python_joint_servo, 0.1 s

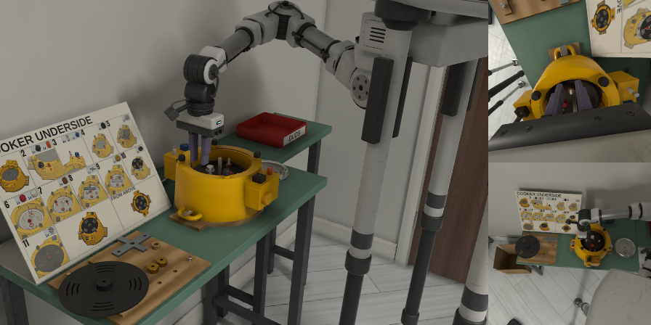R joints 9 107 -96 120 -79 76 4, 505 328 923, 0 1 -100, 96 27 0, 23. Torso joints 642. Base. Camera -462 1044 1447, 68 -61 -41, -65 -76 4
arm.servo_j([0.150, 1.861, -1.676, 2.096, -1.371, 1.334, 0.068])
arm.gripper.move(0.023)
torso.move(0.642)
base.move(0.000, 0.000, 0.000)

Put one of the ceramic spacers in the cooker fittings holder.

arm.servo_j([0.245, 1.849, -1.703, 2.171, -1.408, 1.308, 0.046])
